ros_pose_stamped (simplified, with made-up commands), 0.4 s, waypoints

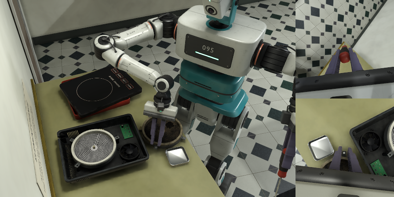R 423 -61 70, 36 10 -93, 28 -96 1, 20. L 410 403 272, 45 14 -88, 85 25 47, 27. Base. Camera 1101 338 1035, -62 -40 -68, -55 84 0
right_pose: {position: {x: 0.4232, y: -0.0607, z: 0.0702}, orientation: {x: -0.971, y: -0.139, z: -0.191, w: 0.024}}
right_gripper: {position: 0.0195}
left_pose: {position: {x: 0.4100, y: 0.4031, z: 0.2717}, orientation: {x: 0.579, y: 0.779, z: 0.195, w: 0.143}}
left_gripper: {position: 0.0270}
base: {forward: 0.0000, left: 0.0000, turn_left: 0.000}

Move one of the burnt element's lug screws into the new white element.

right_pose: {position: {x: 0.4231, y: -0.0604, z: 0.0599}, orientation: {x: -0.971, y: -0.139, z: -0.191, w: 0.025}}
left_pose: {position: {x: 0.4093, y: 0.4032, z: 0.2720}, orientation: {x: 0.578, y: 0.780, z: 0.192, w: 0.143}}
left_gripper: {position: 0.0001}
base: {forward: 0.0004, left: 0.0000, turn_left: 0.001}
